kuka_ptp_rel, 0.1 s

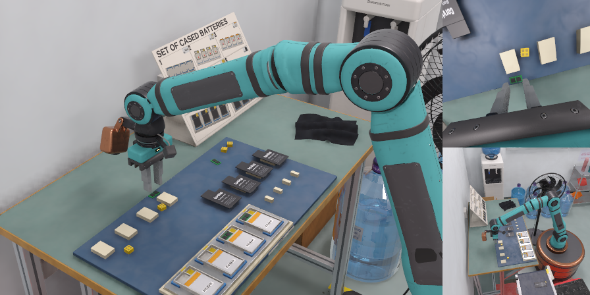R joints -4 18 98 0 64 8, 801 47 49, 0 0 -100, 7 100 0, 27. Camera 34 904 863, 47 -71 -53, -84 -55 0

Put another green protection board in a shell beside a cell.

PTP_REL {A1 0.04, A2 0.14, A3 0.44, A4 0.00, A5 -0.57, A6 -0.04}
